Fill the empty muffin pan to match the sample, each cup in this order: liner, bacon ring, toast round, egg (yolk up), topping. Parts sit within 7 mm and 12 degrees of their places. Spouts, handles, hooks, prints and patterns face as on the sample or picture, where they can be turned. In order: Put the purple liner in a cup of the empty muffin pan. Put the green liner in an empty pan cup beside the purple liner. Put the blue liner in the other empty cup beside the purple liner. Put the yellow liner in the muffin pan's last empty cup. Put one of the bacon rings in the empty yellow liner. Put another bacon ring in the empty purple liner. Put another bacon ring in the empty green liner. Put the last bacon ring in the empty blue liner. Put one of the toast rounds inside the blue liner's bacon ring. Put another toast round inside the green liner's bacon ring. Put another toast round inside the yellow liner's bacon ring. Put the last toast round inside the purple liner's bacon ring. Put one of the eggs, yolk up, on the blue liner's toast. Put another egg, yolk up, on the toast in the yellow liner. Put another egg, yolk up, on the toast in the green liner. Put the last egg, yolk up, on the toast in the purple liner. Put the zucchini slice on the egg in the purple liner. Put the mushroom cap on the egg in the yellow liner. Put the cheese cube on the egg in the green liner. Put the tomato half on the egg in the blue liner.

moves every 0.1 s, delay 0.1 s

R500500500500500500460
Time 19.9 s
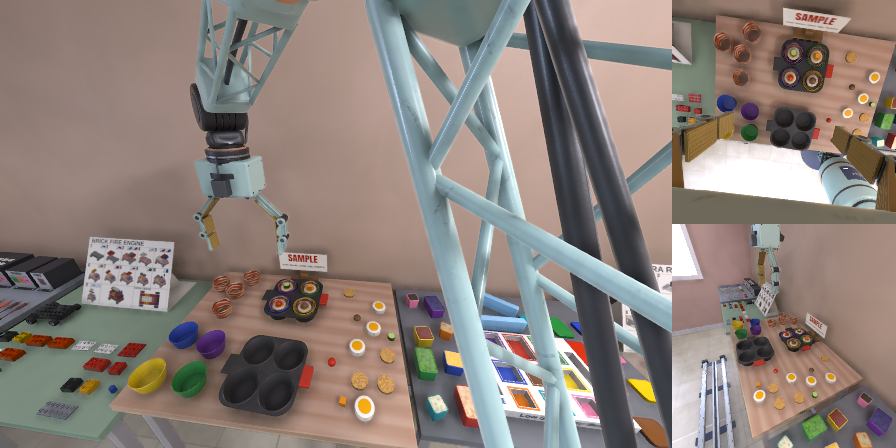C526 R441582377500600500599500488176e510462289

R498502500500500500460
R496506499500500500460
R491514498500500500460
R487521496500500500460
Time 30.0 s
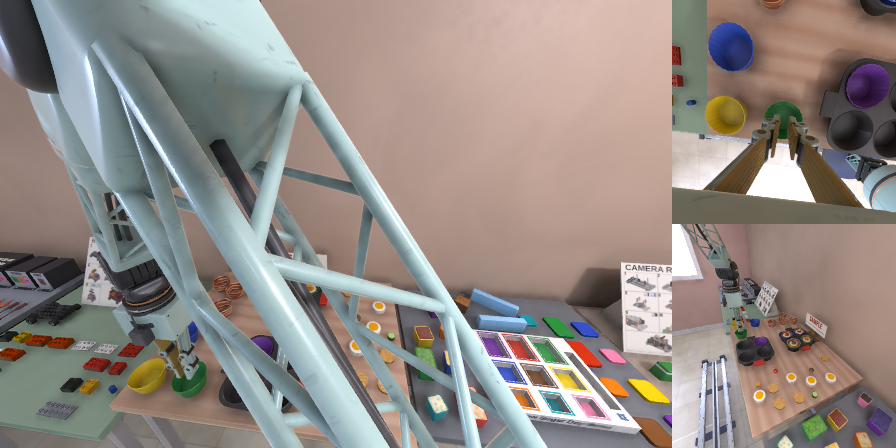C526 R401650341500600500599500489016e469483292

hold
R500505500
R500511500
R500517500
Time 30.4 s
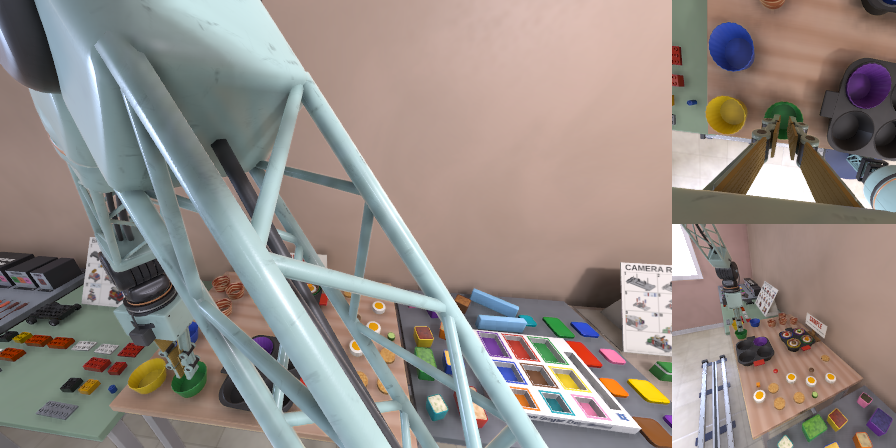C526 R401651341500600500599500489016e469483293

R500519500
R499517500
R500512500
R500505500
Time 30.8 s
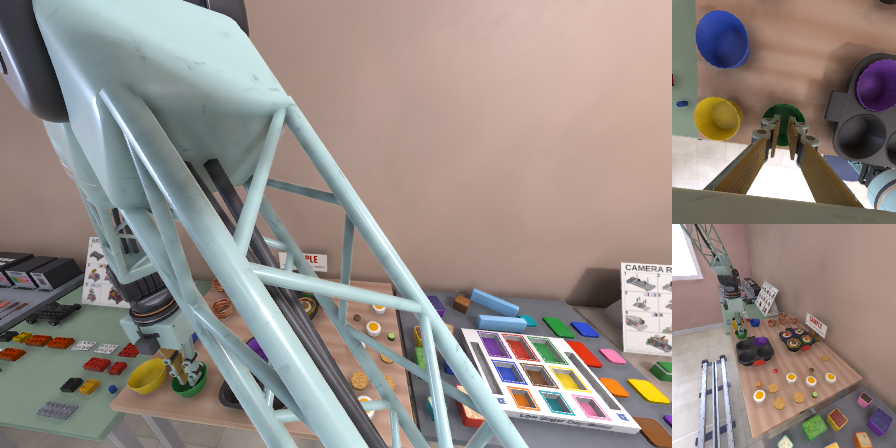C526 R401659341500600500599500489016e465487295

R500502500
hold
hold
hold
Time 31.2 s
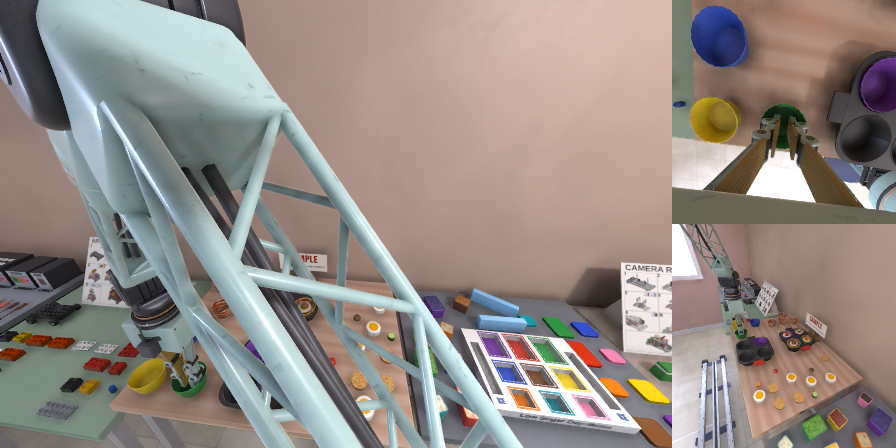C526 R401661341500600500599500489016e465488296

R500501500500500500522
R500502500
hold
hold
hold
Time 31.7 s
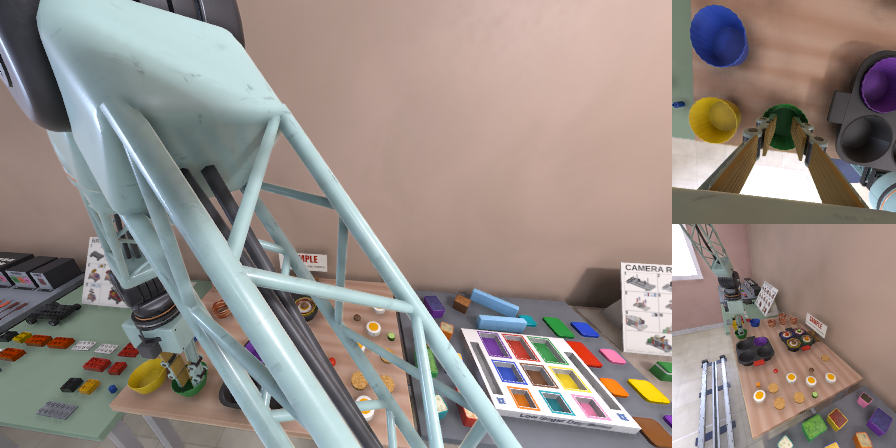C526 R401661341500600500599500489036e464488296

hold
R501496500
R502490501
R507482502
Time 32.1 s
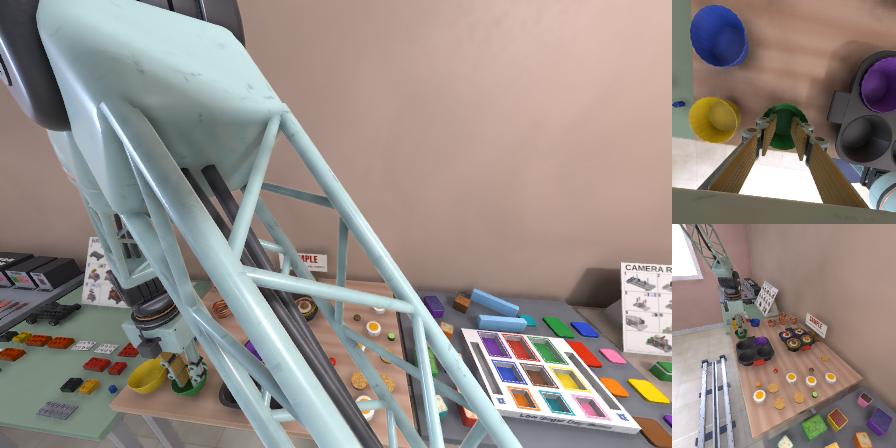C526 R401661341500600500599500489036e465488295

R512476503
R521473505
R530475507
R539482509499501499500
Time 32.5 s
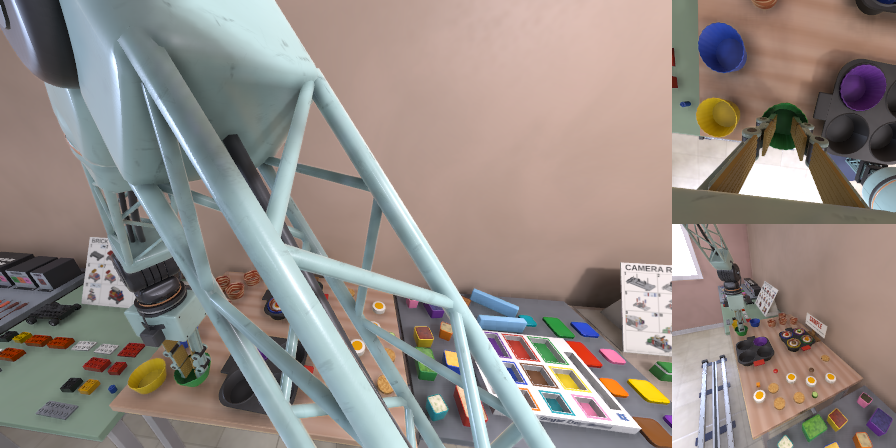C526 R405652342499600500599501489036e472481293

R545488510
R549494512500501499500
R552498512500501499500
R553501513500501498500
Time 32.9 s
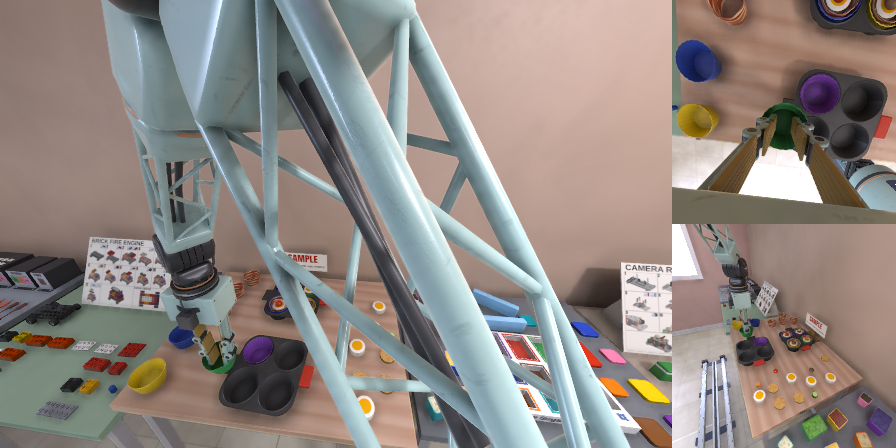C526 R425645347499600500599501488036e486474293

R554503513500501498500
R552503512500501498500
R550504511500502498500
R542506510
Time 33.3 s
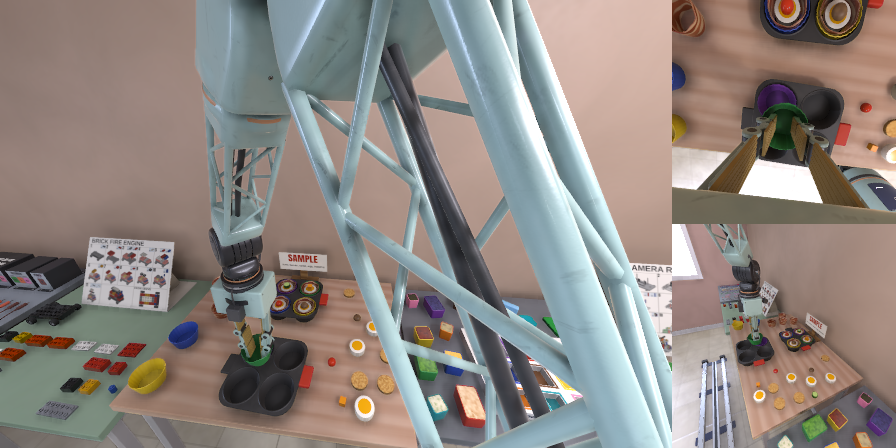C526 R448646352498600500599502486036e498469296

R534506508
R523506506
R514505504
R507504501
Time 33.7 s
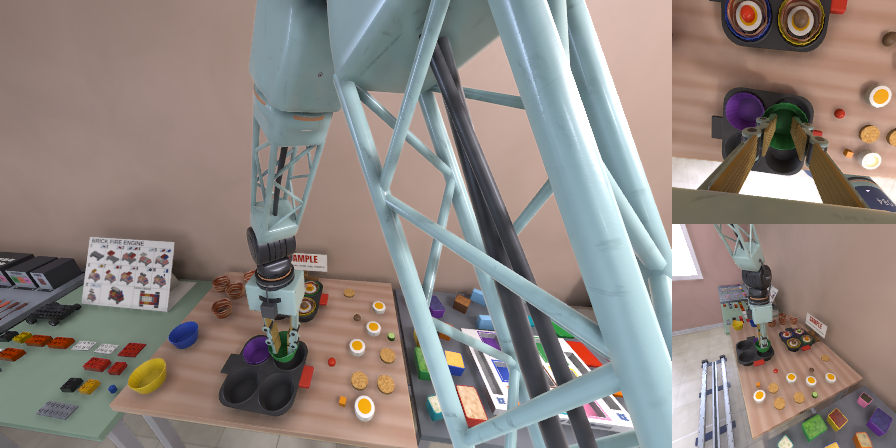C526 R463648356498600500599502485036e505468299

R503502500
hold
hold
R500506501
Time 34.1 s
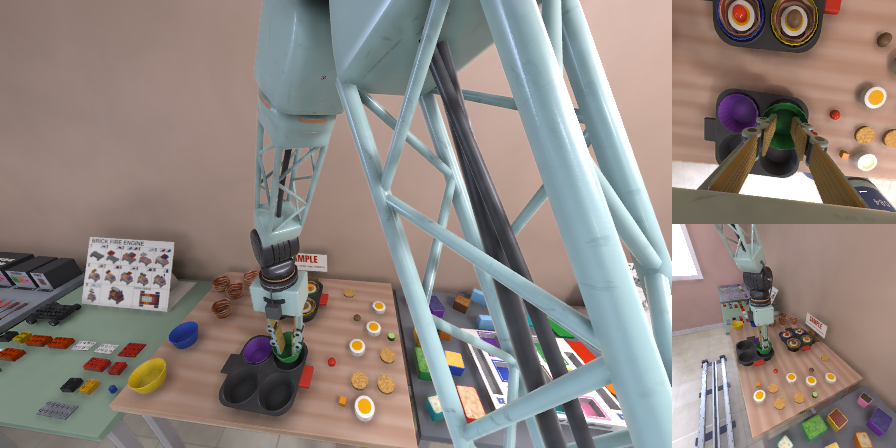C526 R465649356499600500599501485036e506469300

R500512500
R500519500
R500522500
R500520501
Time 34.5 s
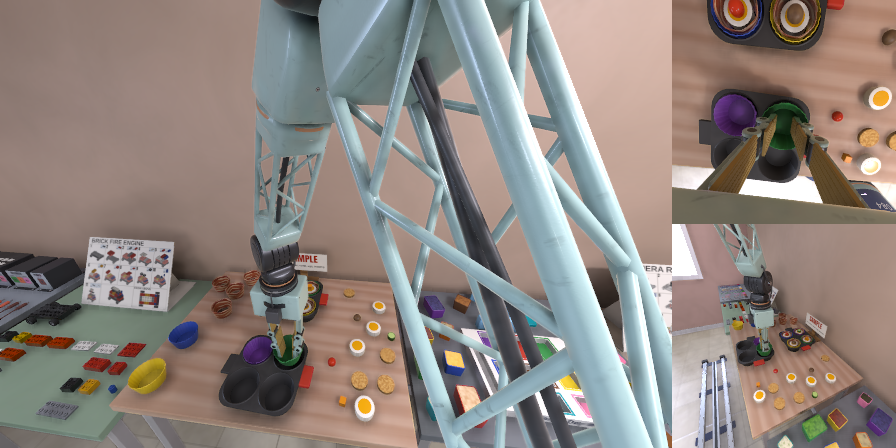C526 R465654356500600500599500485036e503471303

R500513500
R501506499
hold
R500500500
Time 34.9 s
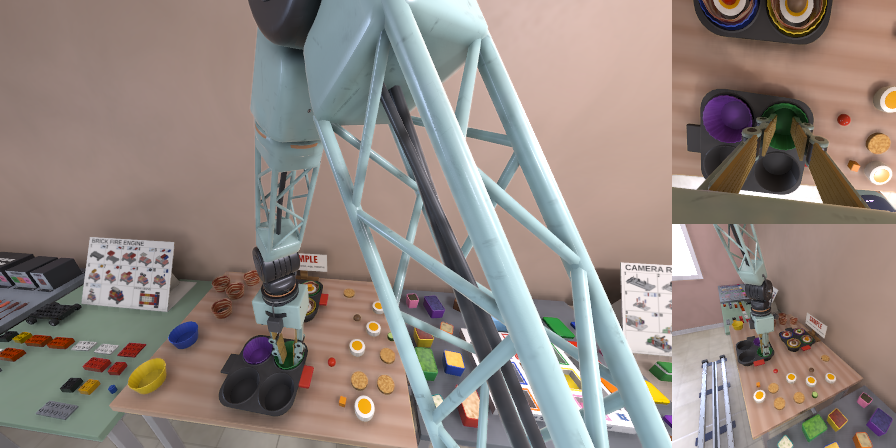C526 R465660356500600500599500485036e500474307

hold
hold
R500500500500500500490
R500500500500500500490
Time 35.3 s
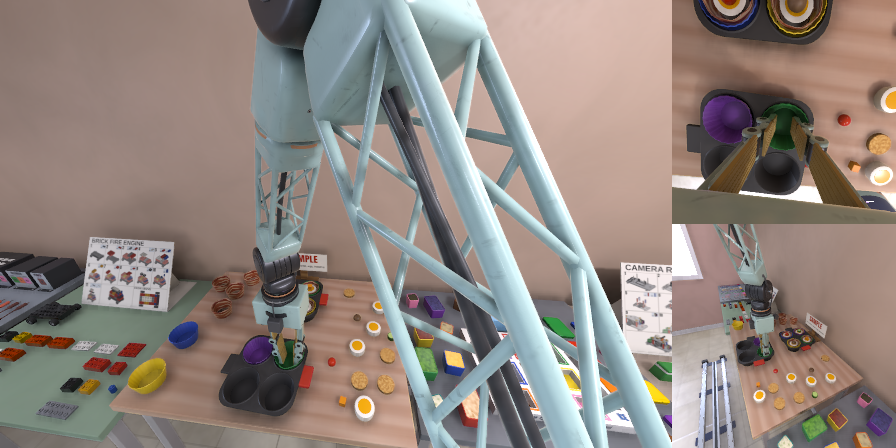C526 R465660356500600500599500485036e500474307

R500500500500500500490
hold
hold
R500500500500500500490
R500500500500500500488
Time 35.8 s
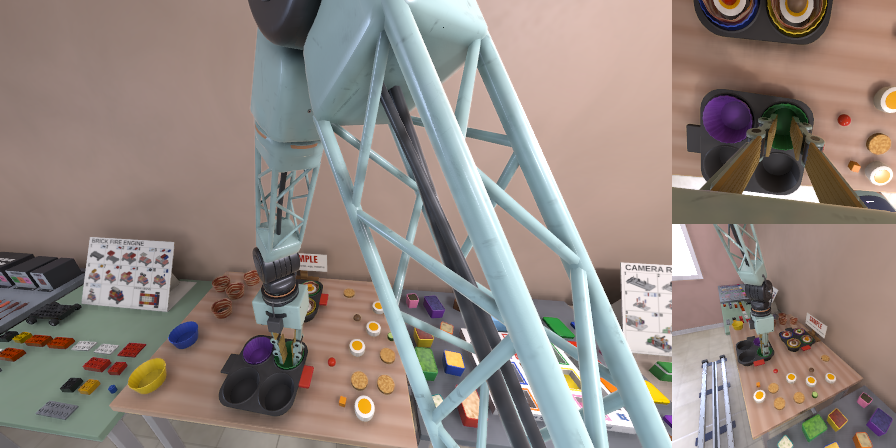C526 R465660356500600500599500485028e500474307

hold
hold
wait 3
R500496500
R500490500
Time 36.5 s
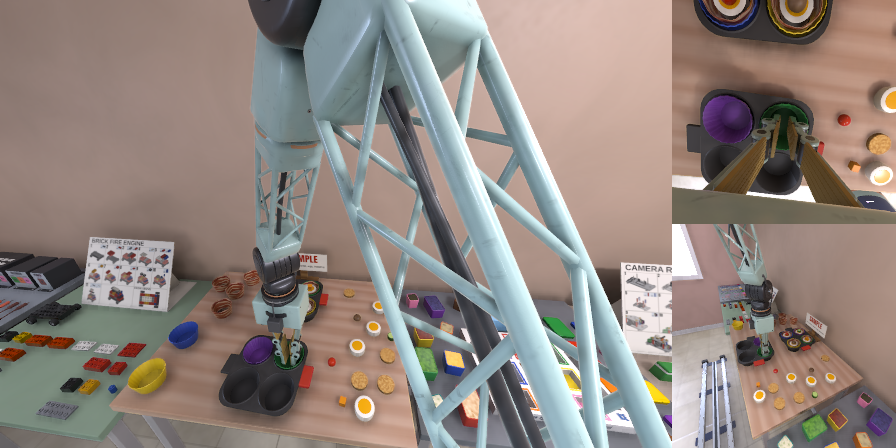C526 R465660356500600500599500485016e500474307

R500482500
R499476500
R495472501
R488472503
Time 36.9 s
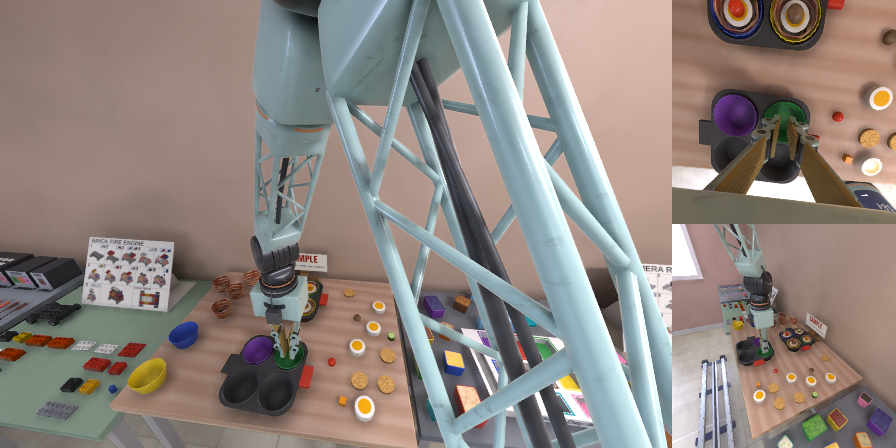C526 R465653356500600500599500485015e504470302

R477479505
R468486507
R458496509
R453501510500499500500
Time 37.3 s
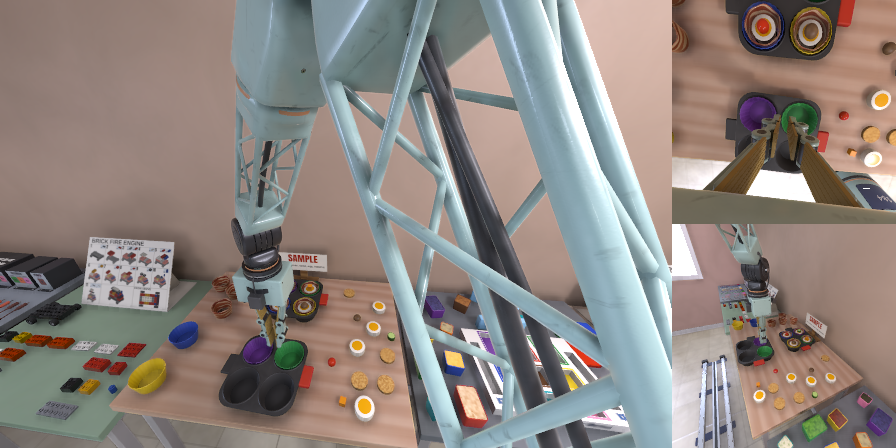C526 R454643359500600500599500485015e503468298

R449505511
R448506511500499501500
R447507512
R447507512
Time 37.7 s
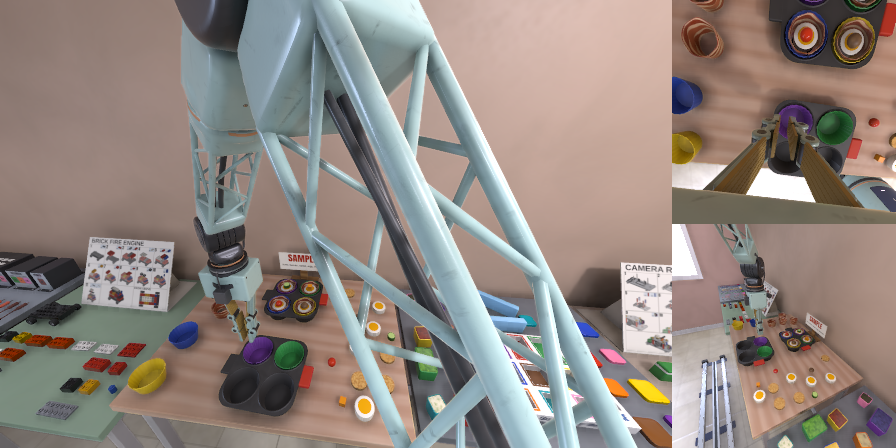C526 R432644363502600499599498486015e490476302

R447507511501499502500
R447508511
R446507511501499502500
R447507512
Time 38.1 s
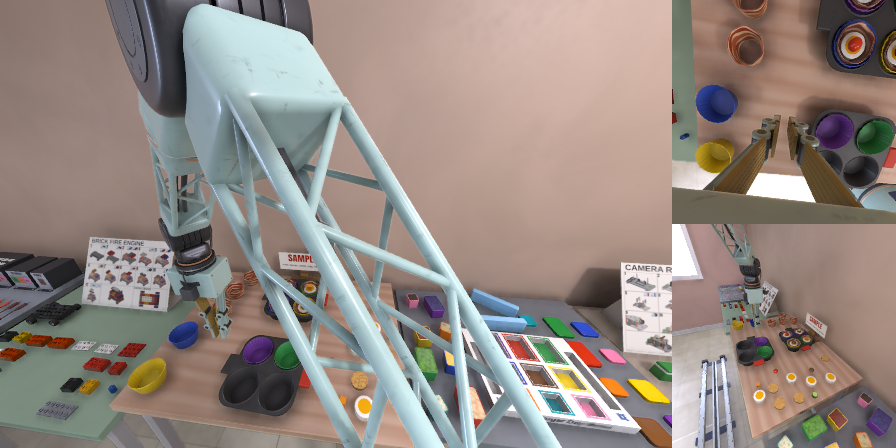C526 R409647368502600499599498487015e476486306

R447507512501499502500
R449508512
R455507510501499503500
R462505508501499503500
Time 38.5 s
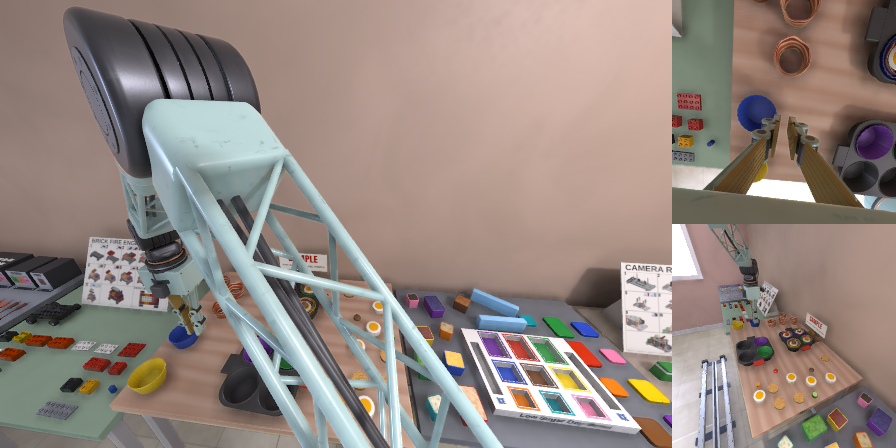C526 R387650373503600499599497488015e462499310

R473503506
R481503504
R490502503
R496501501
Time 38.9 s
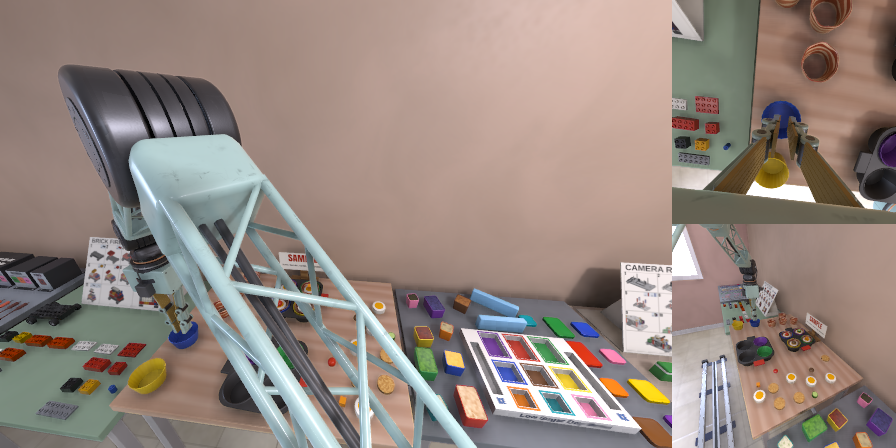C526 R377651375502600499599498489015e455507312

hold
hold
hold
R500505500
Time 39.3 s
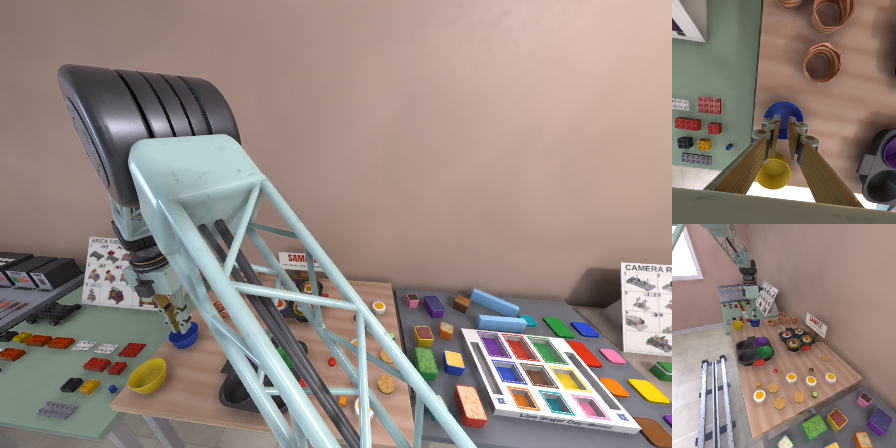C526 R376651376500600500599500489015e455507312

R500510500
R500517501
R500520500
R500518500
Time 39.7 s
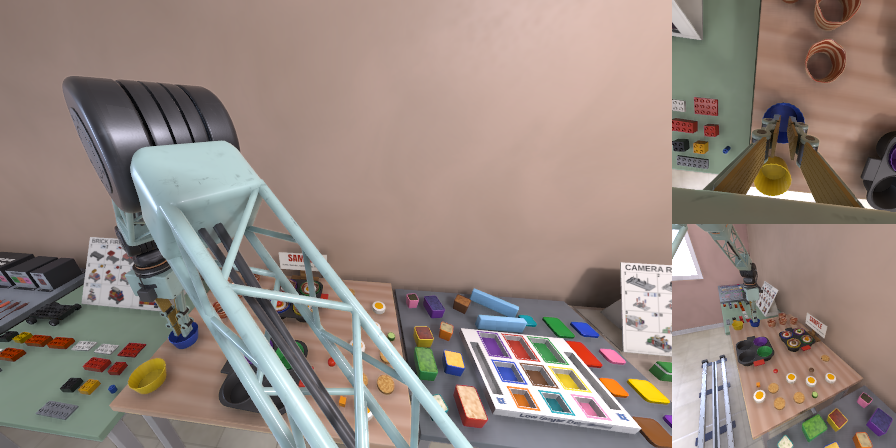C526 R376656376500600500599500489015e453508313

R500511500
R500504500
R500502500
hold
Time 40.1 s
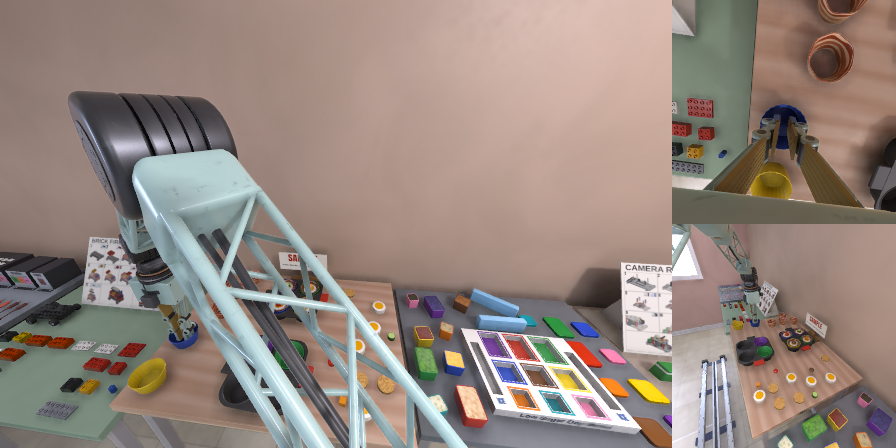C526 R376661376500600500599500489015e452511314

hold
R500501500500500500522
R500502500
hold
hold
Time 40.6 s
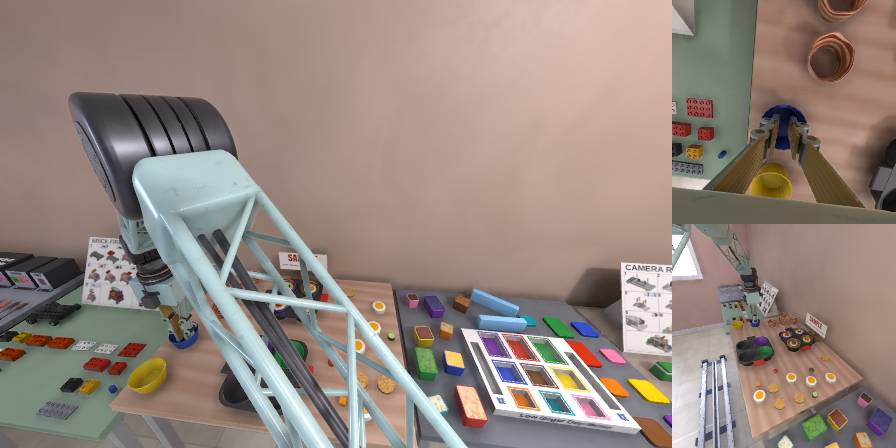C526 R376661376500600500599500489026e452511314

hold
hold
R501497499
R504494497
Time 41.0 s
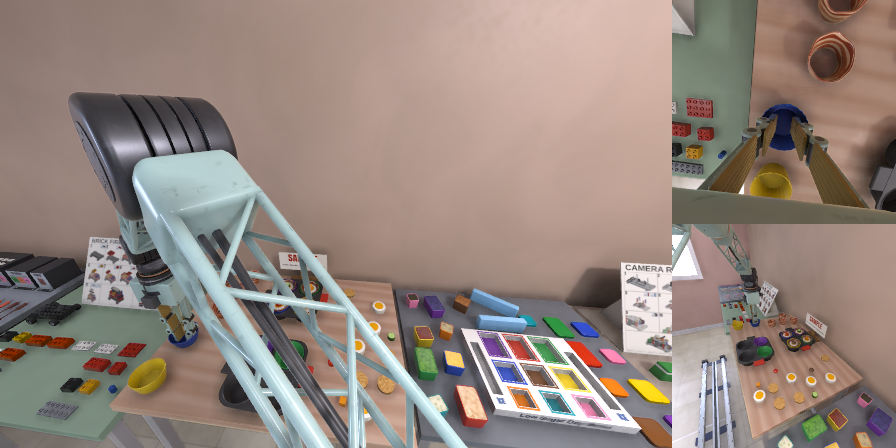C526 R376661376500600500599500489036e452511314

R512490493
R519488488
R528486482
R534486478
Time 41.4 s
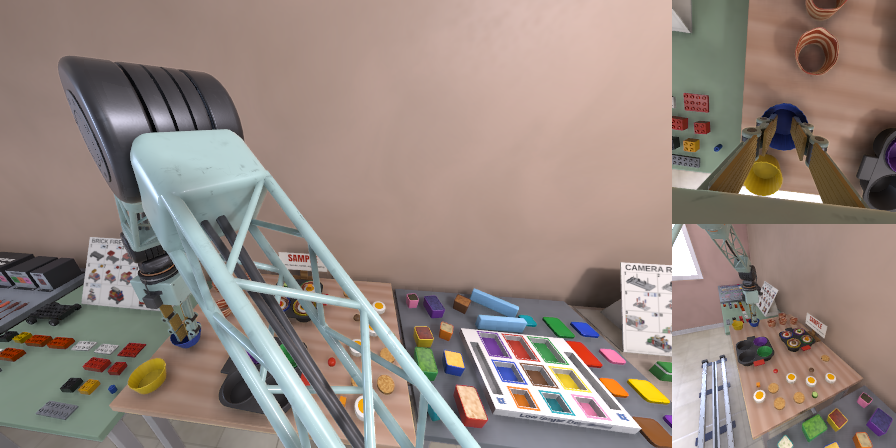C526 R382657372500600500599500489036e456505312

R540485475499501499500
R543487473499502499500
R544489471
R545491471
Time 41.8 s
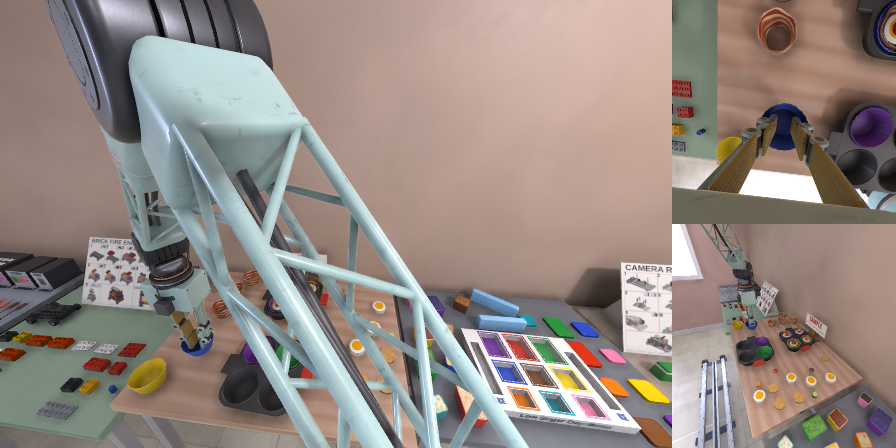C526 R397652362499600501599502487036e467491304

R545494472498501498500
R546496472
R545498472499501498500
R544500472499501498500
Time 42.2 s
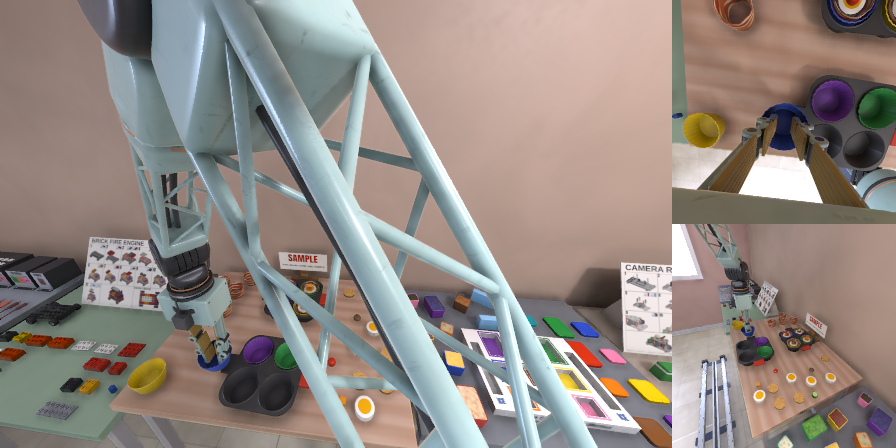C526 R417649350498600501599502486036e480478296

R538501475498501497500
R531501480498501497500
R523501486
R515501491
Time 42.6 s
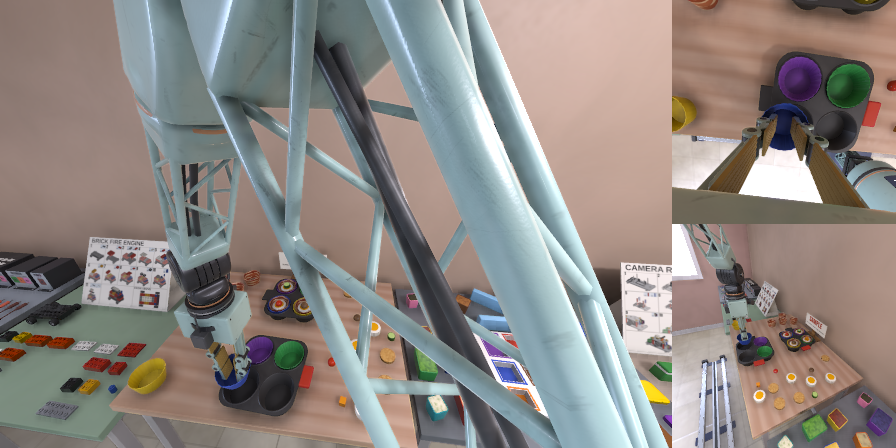C526 R435649338499600501599501485036e488471290

R508501495
hold
R501500500
hold
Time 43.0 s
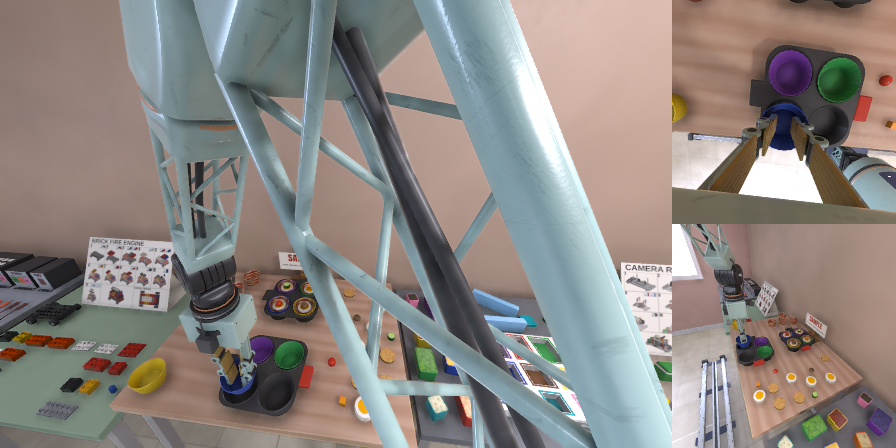C526 R438649336500600500599500485036e490470289

hold
hold
R500505500
R500511500
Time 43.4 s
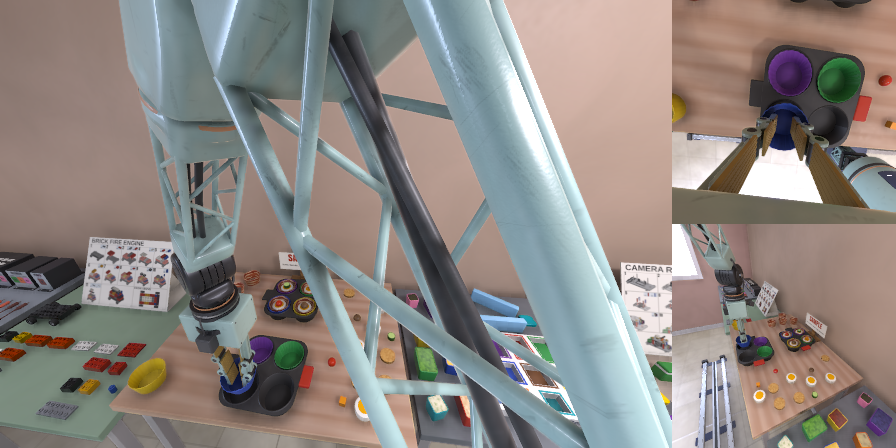C526 R438649336500600500599500485036e490470289

R500519500
R500523500
R499519500
R500513499
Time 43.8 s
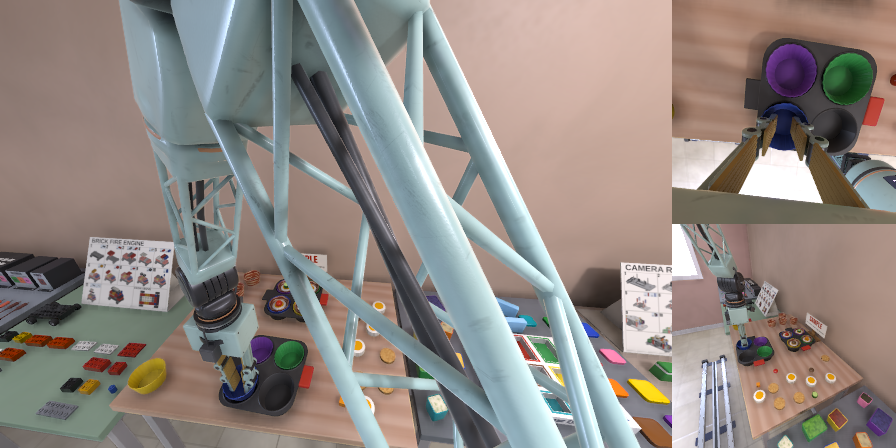C526 R438658336501600500599499485036e486474293

R500506500
hold
hold
hold
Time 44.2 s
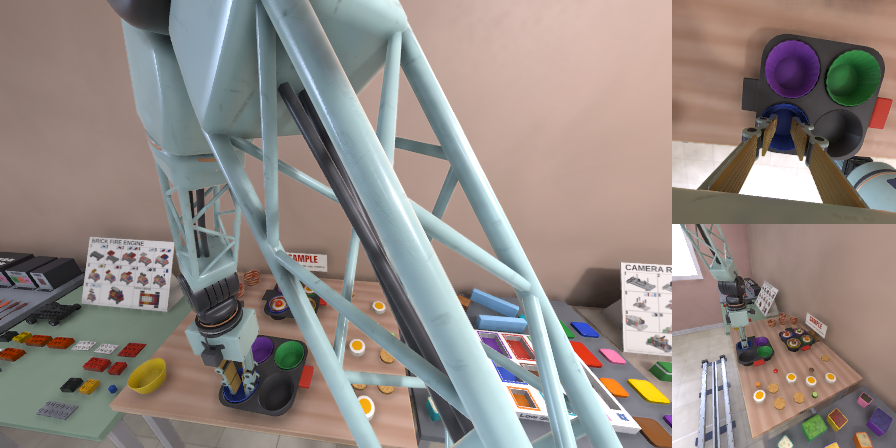C526 R438660336501600500599499485036e484476295

hold
R500500499500500500490
R500500500500500500490
R500500500500500500490
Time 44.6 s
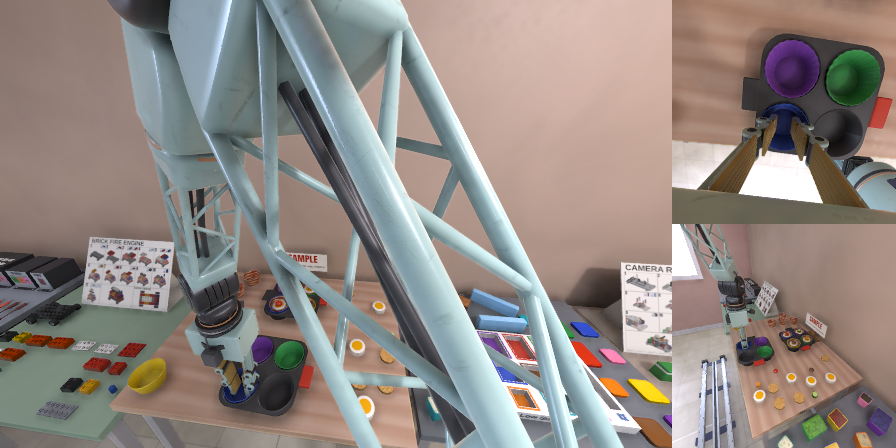C526 R438660336500600500599500485036e484475295

R500500500500500500490
R500500500500500500488
hold
hold
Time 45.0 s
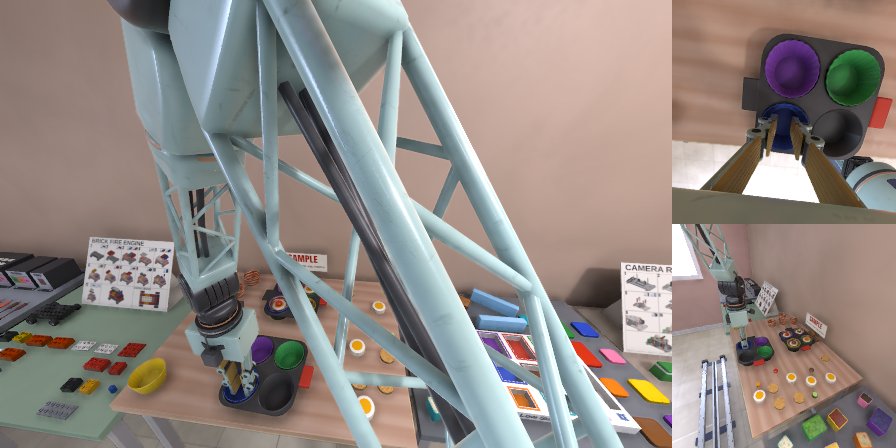C526 R438660336500600500599500485025e484475295

hold
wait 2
R500498500
R500492500e501491500
R501483500e501483500
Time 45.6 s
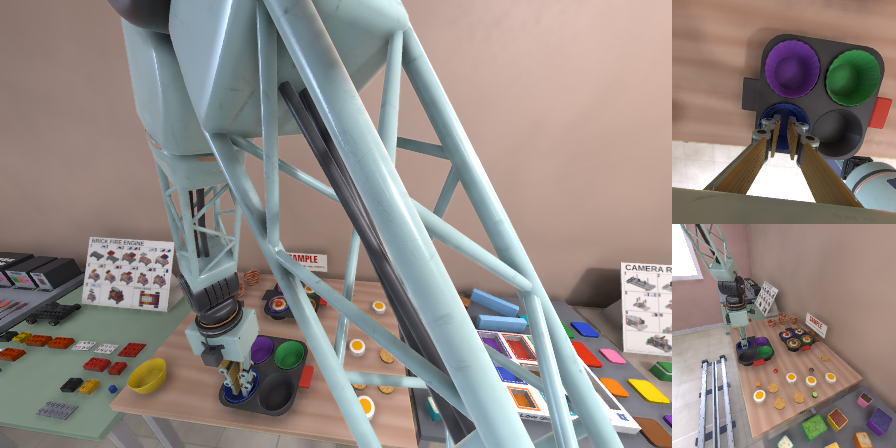C526 R438660336500600500599500485016e484475295

R500476500e502477498
R500476500e502478498
R500478500e501479499
R500481500e500480500
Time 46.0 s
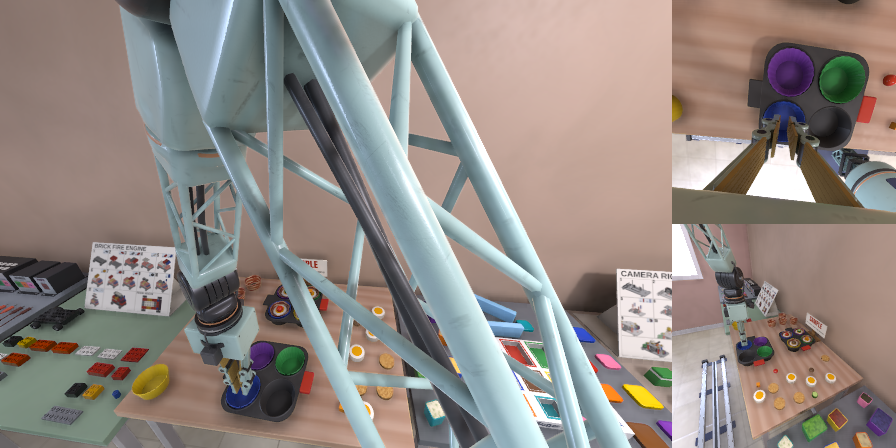C526 R438659336500600500599500485016e485475294

R500482500e499481501
R500487500e497483503
R500494500e497490503
hold
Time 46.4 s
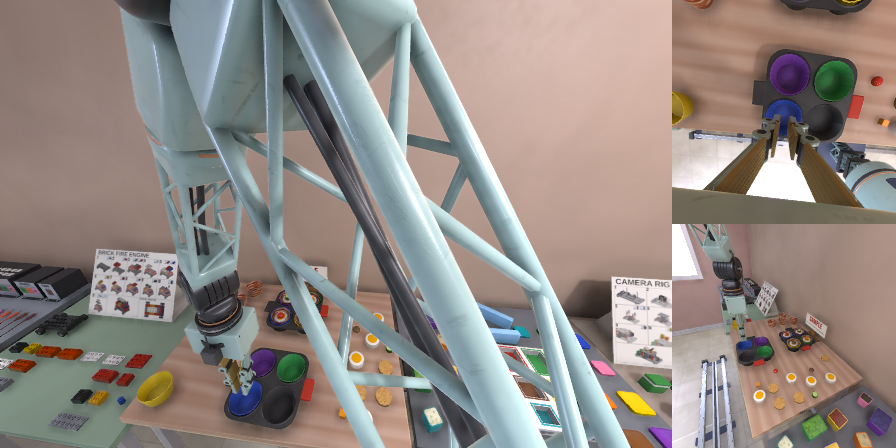C526 R438660336500600500599500485016e484475295

hold
hold
hold
R495500500
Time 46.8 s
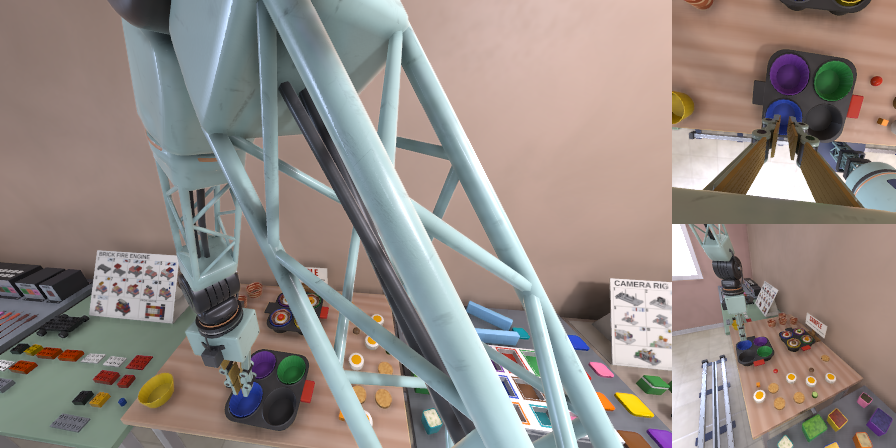C526 R438660336500600500599500485016e484475295

R488501501500500501500
R478503503
R469504504
R459505504500499500500
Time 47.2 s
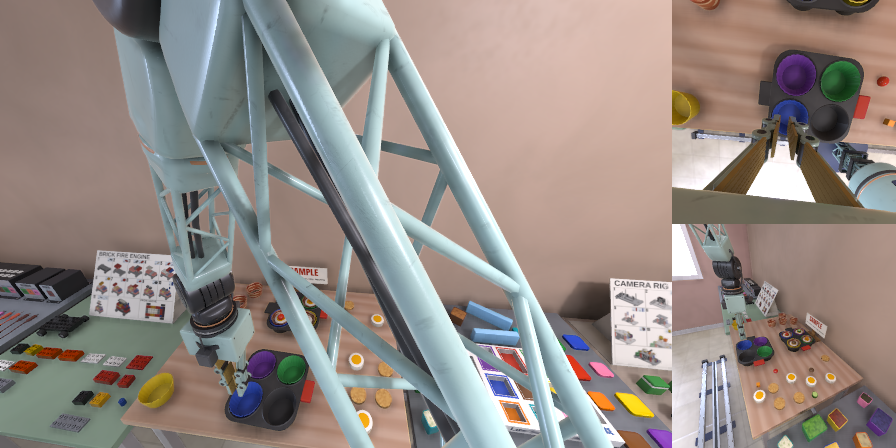C526 R433661337500600500599500484016e481477295

R453505505
R449506505500499501500
R447506506
R446506506501499502500
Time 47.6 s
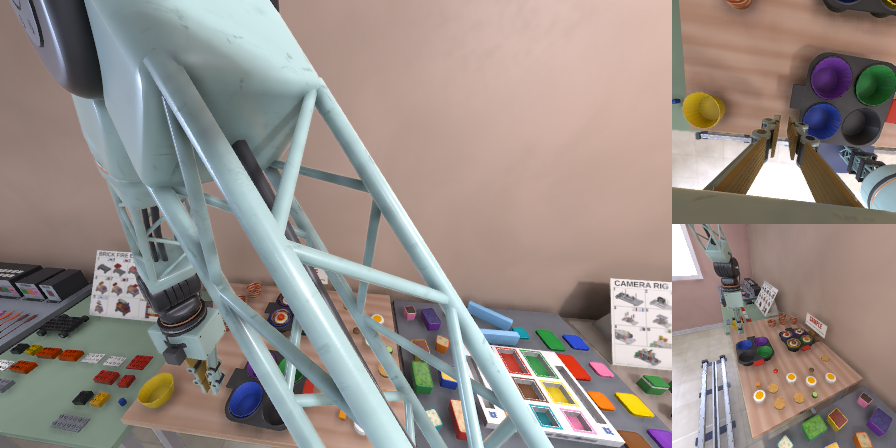C526 R413663339501600499599499486016e469485296

R447506506501498502500
R447506505
R448506506
R453506505501499502500
